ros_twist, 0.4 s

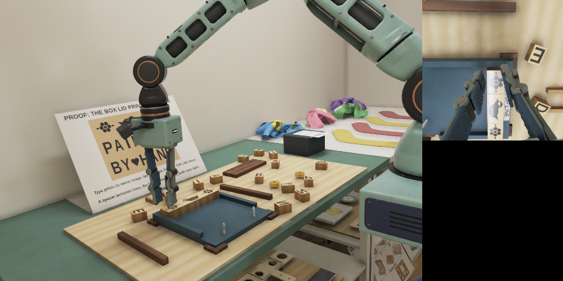R 497 283 85, 1 1 -100, 96 26 1, 28. Base. Camera -134 728 379, 70 -68 -22, -71 -70 -8

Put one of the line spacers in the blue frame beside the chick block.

twist: {linear: {x: -0.046, y: 0.156, z: -0.007}, angular: {x: -0.01, y: -0.01, z: 1.85}}
gripper: {position: 0.028}
cmd_vel: {linear: {x: 0.000, y: 0.000}, angular: {z: 0.000}}
